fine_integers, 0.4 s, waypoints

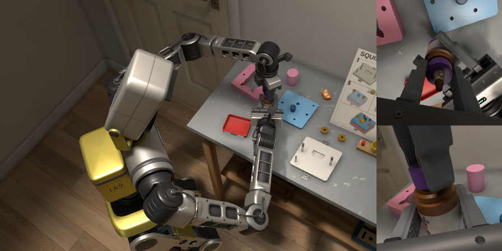R 541 116 106, 50 86 -10, 87 -50 0, 43. L 533 103 156, 0 0 -100, -2 -100 0, 32. Base. Camera 100 -748 1409, 8 56 -82, 92 -35 -15
54143,11634,10613,-16762,-9729,-15174,4311,53330,10269,15650,31408,-304,-36,3221,0,0,0

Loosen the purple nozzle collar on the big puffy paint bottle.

54117,11617,10679,-16758,-9706,-15182,3171,53330,10270,15710,28387,13466,-25,2063,-7,-4,2
